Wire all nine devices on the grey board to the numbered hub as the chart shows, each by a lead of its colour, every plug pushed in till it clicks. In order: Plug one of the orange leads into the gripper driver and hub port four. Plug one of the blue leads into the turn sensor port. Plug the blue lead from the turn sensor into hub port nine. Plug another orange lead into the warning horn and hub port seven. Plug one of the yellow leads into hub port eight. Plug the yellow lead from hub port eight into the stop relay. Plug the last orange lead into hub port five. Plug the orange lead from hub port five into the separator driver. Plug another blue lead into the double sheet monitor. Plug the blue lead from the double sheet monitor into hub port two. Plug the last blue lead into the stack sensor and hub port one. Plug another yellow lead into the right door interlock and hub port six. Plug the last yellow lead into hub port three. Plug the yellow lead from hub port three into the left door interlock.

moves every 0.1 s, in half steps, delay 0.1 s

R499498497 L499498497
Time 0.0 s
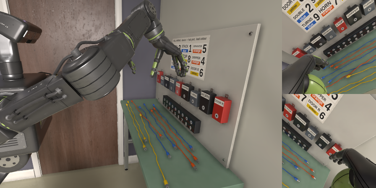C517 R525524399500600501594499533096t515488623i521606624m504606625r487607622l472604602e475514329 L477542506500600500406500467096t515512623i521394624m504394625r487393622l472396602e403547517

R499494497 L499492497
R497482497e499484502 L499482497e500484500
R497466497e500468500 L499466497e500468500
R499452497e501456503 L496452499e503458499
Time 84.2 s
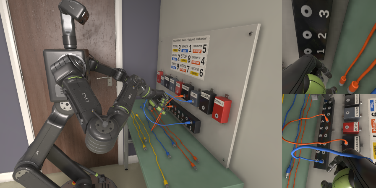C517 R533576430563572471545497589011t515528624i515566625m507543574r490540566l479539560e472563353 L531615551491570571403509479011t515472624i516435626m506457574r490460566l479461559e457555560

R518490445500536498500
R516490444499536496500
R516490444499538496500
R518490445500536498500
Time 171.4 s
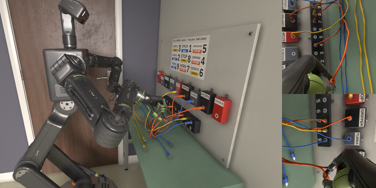C517 R529580424550569448576494565003t513533624i516557626m507545564r490543557l478541552e479562359 L494603524540570560414505551002t514466624i516442626m507456565r490458558l478459552e447534576

R483470588498460500500t504515496i503486495 L523466507500540502500t501488497i502512496e425474543
R479470586498460502500t503513496i502488496 L517460508500538502500t501487496i502514495e424474539
R476470581500462502500t504515496i502487496 L513454507500538502500m500500499e429462534
R473474578500462502500t503513496i501488495 L507454506500538502500e437458525
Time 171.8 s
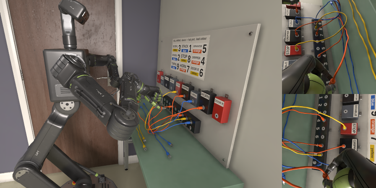C517 R527574444563569463554496584002t513534624i517557626m507545563r489543556l478542551e487562369 L499597525554570548432502573002t514466624i516442626m507455564r490457556l478458551e432530585

R472472574500462500500t504514496i502486495 L501450504502538502500
R472476570500462502500t503513496i501487495 L494450501502538502500e439466515
R486484573500462502500t504514496i502486495 L487448495500538502500e443474510
R504496575498462502500 L487446493500536502500e454470506
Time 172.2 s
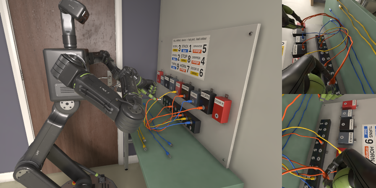C517 R522569462570569481528498596002t513534624i517557626m507545563r489543556l478542551e492560377 L500587526564570532455500590002t514465624i516442626m507455563r490457556l478458551e419521590

R528520557498464502500t503514496 L508440502502530502500e475462501
R550546533500464502500 L534436514502520502500e499450494
R562564516500462502500 L558436525500512502500t501489497i502511496e517444489
R566568508500462502500 L573440532t501494498i501507498e527456488
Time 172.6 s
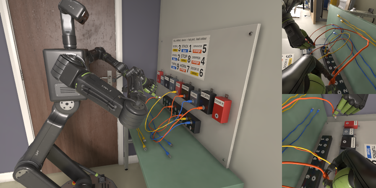C517 R527572476571570499501500600002t513534624i517557626m507545563r489543556l478542551e494559379 L502575527568571518475500597002t514465624i516442626m507455563r490457556l478458551e413513590

R569570513502470500500 L584456537500500500500t501495498i501506498m500500501e541482489
R569572523502480500500 L593476535t501494498m500500502r500501501l501501501e556510490
R558568543500488500500 L594498529t501492498i501508498e569526486
R544556563 L589514524t501491497i501509497e569528482
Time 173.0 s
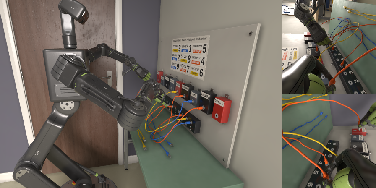C517 R542587480569571515479500598002t513534624i517557626m507545563r489543556l478542551e494558378 L521565534569571517477500597003t514466624i516442625m507455564r490457557l478458551e421509588

R528540561 L572516516t502490497i502510497m500500499r500499499l500499500e559524482
R515528544 L549514509t502488497i502511496l500499499e544520485
R505512522t503513496i501488496 L524506503t502489497i502510496m500500498e524512491
Rt503509498i501492498 Lt501494499i501506498
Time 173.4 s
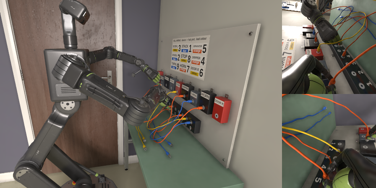C517 R549597493569571516477500597002t513534624i517557626m507545563r489543556l478542551e496561391 L537569538568571516477500597002t514466624i516443626m507455564r490457557l478458552e433513584

Rt503507498i501493498m500500501r500500501 Lm500500501r499501501l500500501
R498498498t503508498m500500502l500499501 Ll500501501
Rr500499502 Lt501493498m500501502
Rm500499502l500499502
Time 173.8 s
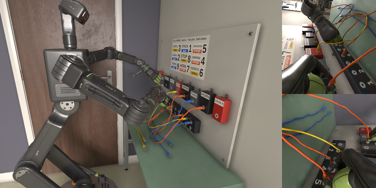C517 R549597493569571516477500597002t513534625i516558626m507545564r490543557l478542551e496562392 L538569539569571516477500597003t514466625i516442626m507455564r490458557l478459552e434514584

L499498496
R499498496 L499498494
hold
hold
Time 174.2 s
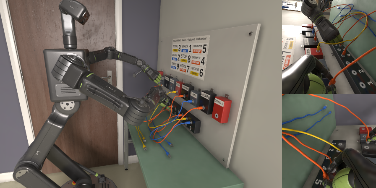C517 R550598493569571516477500597002t513534625i516558626m507544565r490542558l478541553e496562392 L538569538569571516477500597002t514466624i516442626m507456565r489458558l478459552e434514584

hold
hold
L506494501499498506500
R500498498 L516490503497496512500
R508498502499500504500 L520490502497494514500
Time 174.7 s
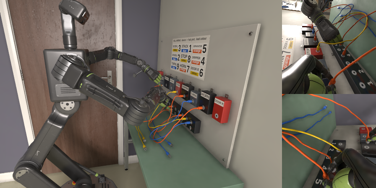C517 R550598493569571516477500597002t513534625i516558626m507544565r490542558l478541553e496562392 L539569539567572517476500597002t514466624i516442626m507456565r489458558l478459552e435514584

R516498503499500506500 L518494504498494510500
R518496504499500506500 L514494503
R516496503 L508496502500500502500
R512496503 L504496499499500504500
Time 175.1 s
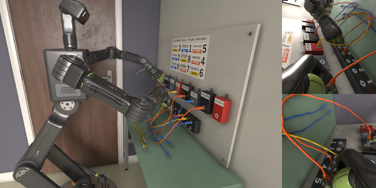C517 R553598494567573516477500597002t513534625i516558626m507544565r490542558l478541553e498560394 L543568540561577518473500596002t514466624i516442626m507456565r489458558l478459552e439513581

R508496500t502509498i501491497l501500500 L502496498498500508500
R506498499499502504500t502510498i501490497 L504494499497500514500
R504498499t502512497i501489496m500501499r500501499l501501499 L506496499496500518500
R504498499t502513496i502488496m500501498r500501498l500501498 L506496499497500512500t502493498m500500501r500500501l501500501
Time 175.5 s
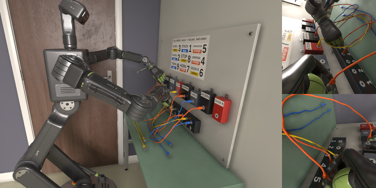C517 R554598495566574515477501597002t514534625i516557626m507544565r490542558l478541553e498559396 L543568540556581516473500596002t514466624i516442626m507456565r489458558l478459552e442514580

Rt502514495i502486495 Lt502492498i501508498
Rt502515495i502485495 L500498498t501490497i501509497m500499499r500499499l501499500
Rm500500499 Lt500489497i501511496l500499499
Rt502518494i503482493 Lt501485495i502514494
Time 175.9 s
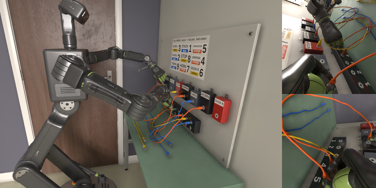C517 R555598495566574515478501597002t514534625i516557626m507545564r490543557l478542551e498558397 L544568540552584515473499596002t515466624i516442626m507456565r490458558l479459553e444514579

Rt504526490i505474488 L500500498t502478492i503521491l500500499
Rt504528488i506472486 Lt503474489i504524489m500500499r500500499
R505496495t504529488 L502500498t502476491i500522490
R511494496 L507500497t504474489i496522489
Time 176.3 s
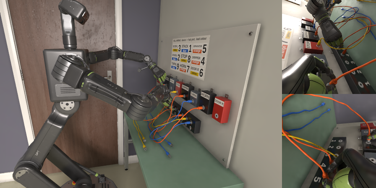C517 R555598495566574515478500597001t514534625i516556626m507545563r490543557l478542551e498558397 L544568540552584515473499596000t514466624i525445625m507455564r490457557l478458552e444514579

R519496496i505473487 L516498500t506474489i500524488m500500499
R527496498 L524498503
R527498498 L521502505t504482492i503517491
R525498497 L513506505t503487495i501512494
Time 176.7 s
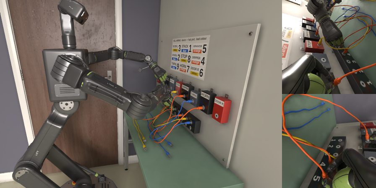C517 R556597495565574515477500597001t516534625i517556626m507545563r490543557l478542551e499558398 L546567540553584515473500596000t514458622i518450623m507455563r490457556l478458551e446515577

Lt502493498i500507497m499500502r500500501l501500501
L505508503t502498500i500501500m499501503r500501502l501501502
Lt502499500m500501504r500501503l501501503
Li500501500m500501504r500501503l500501503
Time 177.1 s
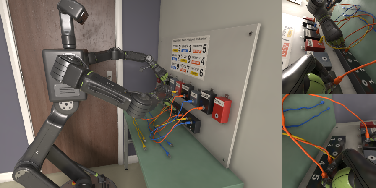C517 R557597495565574515477500597001t516535625i517556626m507545563r490543557l478542551e499557399 L548567541553583515473500596000t513459623i517449623m506455564r490458557l478459552e447515577

Lt502496499i500504499r500500503
R515500495t500528488r500500499 Lt502497499i501503499m500500502r500500502
R509498498 L502502498r500500502l501500501e503488497
R500498498t500522492i503479491 L499500496m500500501l501500501e500488498
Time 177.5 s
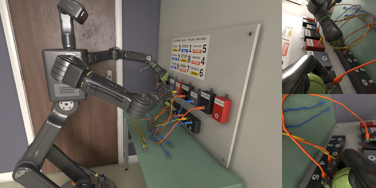C517 R557597495565574515477500597001t516535625i517556626m507545563r490543556l478542551e499557399 L548567541553583515473500596000t514460623i517448624m506456568r490459560l478460555e447515577

Rt501507498i501493498 L499498496t501501500i499499500m500500502r500500502l501500502
Rt501499500i500501500r500500501 Lt501507501i498492501m500500504l501501502
Rt501497500i501503500 Lt501511501i498487501m500500505r500500502l501501503
Rt500496500i500505500 Li498488501m500500502r500500502
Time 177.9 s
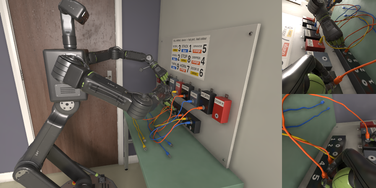C517 R557597495566574515478501597003t516533625i517557626m507545563r490543556l478542551e499558398 L547567541553584515473500596000t515462623i517446624m506456571r490459561l479460556e446514577

Rt499493499i499509499m500498503r500499502l501498504 Lt500506501i499493501m500500501r500500503l500500502
R498498498t499495499i498507499m500497505r500497504l500499503 Lr500500504l500500502
Rt499499500m500500506r500498506l501498506 Li500499500m500500501r500500504
Ri499500500m499500506r500500504 Lr500500504
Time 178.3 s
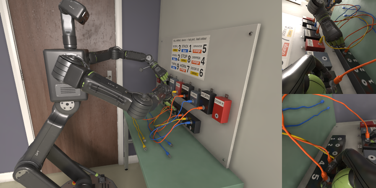C517 R557597495566574515478501597012t516527624i516565625m507543566r490541559l478540554e499558398 L547567541553584515473500596011t515472624i515435626m507456574r490460564l479461559e446514577

Rr500500503l501499504 Lr500499504
Rm500499503r500500502
Rm500500502r500500502 Ll501499501
Rm500500502r500500502l500500501 Lr501499501
Rm500501502
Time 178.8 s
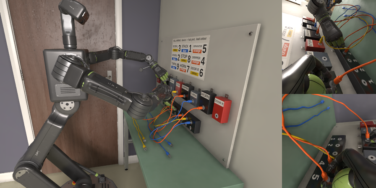C517 R557597495566574515478501597011t515528625i515566625m506542573r490540565l479539559e499558398 L547567541553584515473500596011t515472625i515435625m507456575r490460568l479461560e446514577

L498502498
L495506497500502500500r500499500
L491512496500504498500r500499499l500500499
L484518497
L484520499502502500500r500500498
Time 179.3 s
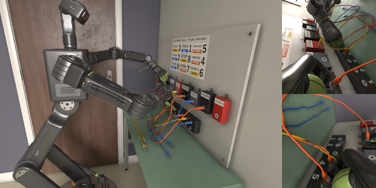C517 R557597495566574515478501597011t515528625i515565625m507543574r490540566l478539560e499558398 L547567541555583514475500597011t515472625i515435625m507456575r490459568l479460560e445515578

L488516499502502500500
hold
L495498495500502500500
hold
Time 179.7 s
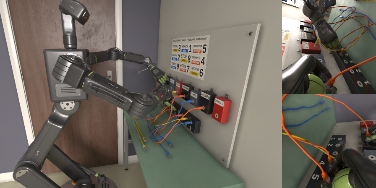C517 R558597495566574515478501597011t515528625i515565625m507543574r490540566l478539560e499558398 L545571541555582514476499597011t515472625i515435625m507456575r491459566l479461560e444516579

Lt500494500i500504500
hold
Lt500494500i500505500
Lt500495500i501505500
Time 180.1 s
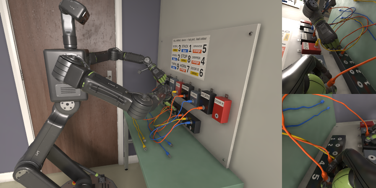C517 R557597495566574515478501597011t515528625i515565625m507543574r490540566l478539560e499558398 L544571541555582513477500597006t515468625i515438625m507456575r491459566l479461560e444516579

Lt500500499i501505500
Lt500498499i500502500
Lt501493498i501505498m500500499
Lt501487497i501509497m500500497r499500497l500500497
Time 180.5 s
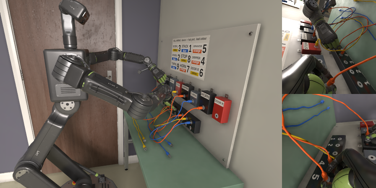C517 R557597495566574515478501597011t515528625i515565625m507543574r490540566l478539560e499558398 L544571541555582513477500597003t515467624i516441626m507456575r491459566l479461560e444516579

Lt501485495i502512495
Lm500500497r500500497
Lm500500497r500500497l501500498
Lt501489497i502510497m500500497l501499498
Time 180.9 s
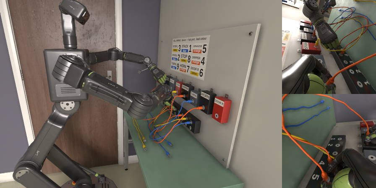C517 R557597495566574515478501597011t515528625i515565625m507543574r490540566l478539560e499558398 L544571541555582513477500597001t515464624i516442625m507456571r490459563l479460557e444516579

Lt501493498i501507498m500500497r500500497l501499498
Lt501494499i501505499m500500497r500500497l500500498
Lm500500497r500499498l500500498
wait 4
L500494498t501490497i501510497
L502490498t501488496i501512496m500500499r500499498l500499499
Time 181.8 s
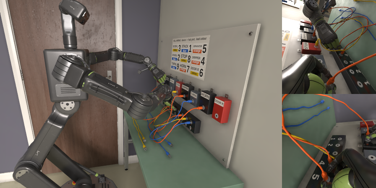C517 R557597495566574515478501597011t515528625i515565625m507543574r490540566l478539560e499558398 L544571541555582513477500597001t515465625i516441626m507456566r490459559l479460553e444516579

L506490499t501487496i502513496m500499498
L510492500t501484495i503516494m500499498l500499499
L516494501t500482494i503518493r499499499l500499499
L521494505t500480492i503521491m500500499
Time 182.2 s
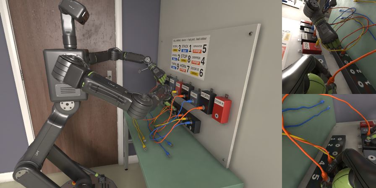C517 R557597495566574515478501597011t515528625i515565625m507543574r490540566l478539560e499558398 L545570541554583513477499597001t517464624i517441626m507455564r490458557l478459552e444516579

L520496504t499478491i503522490r500499499
L515492505t500476489i503522489m500500499
L515492505i503523489
hold
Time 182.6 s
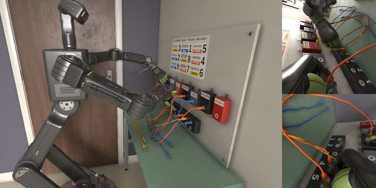C517 R557597495566574515478501597011t515528625i515565625m507543574r490540566l478539560e499558398 L547570541555582513478499597000t519461624i519445625m507455563r490457556l479458551e446517578

hold
hold
L508492500
L503496497t499483493i503517493
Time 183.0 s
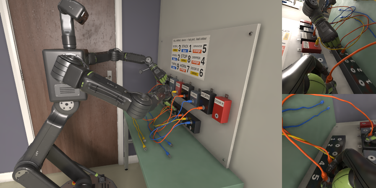C517 R557597495566574515478501597011t515528625i515565625m507543574r490540566l478539560e499558398 L547571541555582513478499598000t519460623i516445624m507455563r490457556l479458551e446517578

L503496497t500494498i501506498
L503494497t501501500i500498500
Lt500504500i499495500
Lt500505500i499494500
